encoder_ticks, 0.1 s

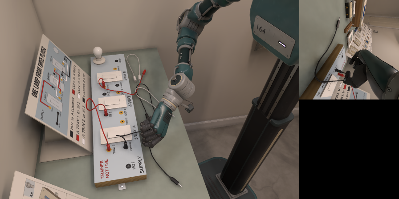R joints 5 41 -55 115 -26 -37 -5, 443 -61 96, 78 -25 -58, 29 96 -1, 13, tips 17 27 107, 17 66 108, 7 43 74, -10 40 66, -21 39 59. Torso joints 899. Base. Camera 609 394 787, -28 -63 -72, -92 39 1
2099,2511,1418,3353,1748,1627,1988,13,17,27,107,17,66,108,7,43,74,-10,40,66,-21,39,59,899,0,0,2048

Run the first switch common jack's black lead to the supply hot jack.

2100,2511,1419,3352,1748,1627,1988,13,17,27,107,17,67,108,7,43,74,-10,40,65,-21,39,59,899,0,0,2048
